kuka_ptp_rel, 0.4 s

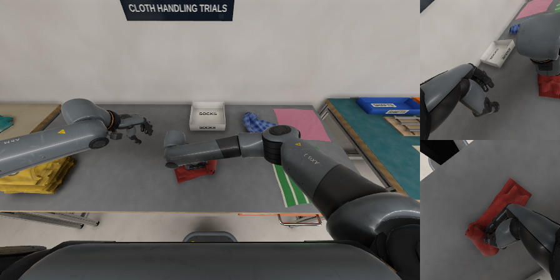R joints 68 11 -89 84 63 -92 -16, 454 28 846, 23 -80 -56, -16 53 -83, 0, tips 16 36 124, 24 51 125, 6 52 125, -13 48 121. L joints 8 97 -23 134 67 -40 29, 494 275 1009, 1 0 -100, -89 45 -1, 36, tips 17 -21 123, 26 -73 125, 6 -73 125, -15 -73 121. Torso joints 709. Base. Head 0 52. Camera 125 1 1456, 62 0 -79, 0 -100 0

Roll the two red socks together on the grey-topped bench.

R: PTP_REL {A1 -0.02, A2 -0.55, A3 -0.06, A4 -0.53, A5 -0.02, A6 0.05, A7 0.05}
L: GRIP(36.4)
